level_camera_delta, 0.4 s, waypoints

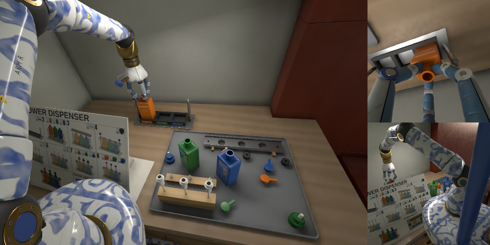R -220 403 625, 1 100 0, -51 1 86, 18, tips 0 -19 146, 14 8 146, -14 8 146. Base. Camera 538, -6 68 73, 100 9 0

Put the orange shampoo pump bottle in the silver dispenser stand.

R501496500500500500488t500499500i500500500m500500500 B500500500
